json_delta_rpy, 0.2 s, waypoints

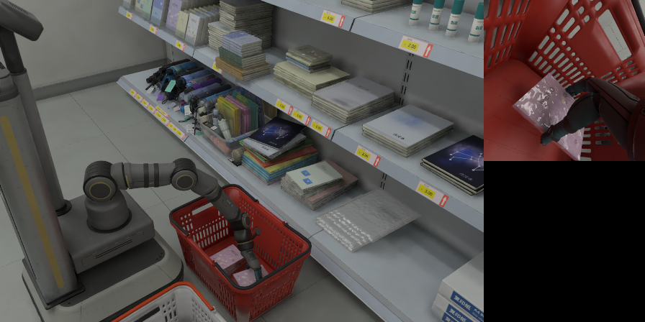R 447 -304 86, -7 -1 -100, -19 -98 2, 81, tips 13 -9 104, 17 89 104, 3 88 105. Base. Camera -279 -1176 1378, 51 66 -56, 79 -61 0

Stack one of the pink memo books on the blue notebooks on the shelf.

{"arm": {"position": {"x": -6.4, "y": 6.7, "z": 72.9}, "rotation": {"roll": 0.5, "pitch": 0.2, "yaw": 2.8}, "grip": 0.86, "thumb": {"thumb_x": 0.7, "thumb_y": 25.7, "thumb_z": 2.9}, "index": {"index_x": -0.6, "index_y": -16.6, "index_z": 3.8}, "middle": {"middle_x": 0.3, "middle_y": -11.0, "middle_z": 0.8}}, "base": {"forward": 0.0, "left": -0.1, "turn_left": 0.0}}
